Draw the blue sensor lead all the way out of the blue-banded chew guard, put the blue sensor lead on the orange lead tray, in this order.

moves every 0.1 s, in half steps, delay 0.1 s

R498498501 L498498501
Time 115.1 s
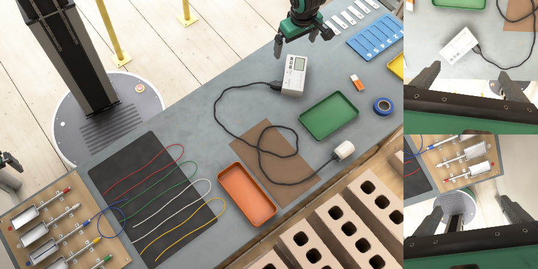C566 R352755333499600500411499454110e270713374 L554758435500600500412500453110e508691516

B504501500
B515504500
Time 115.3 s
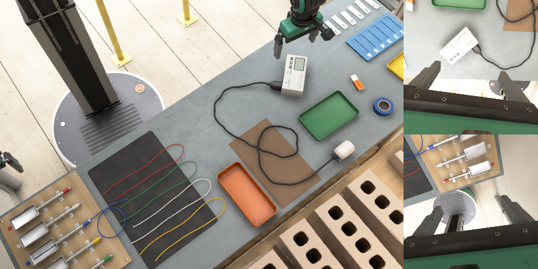C566 R352754333499600500411499454110e270713374 L554758435500600500412500453110e508691515

B528507500
B539510500
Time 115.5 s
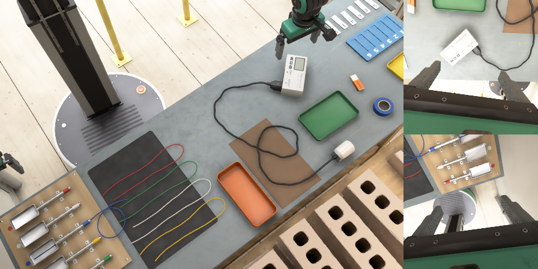C566 R354754331499600500411499454110e272713372 L556757433501600500412501453110e510691513

R506504493 L504504494 B544511500
B543511500
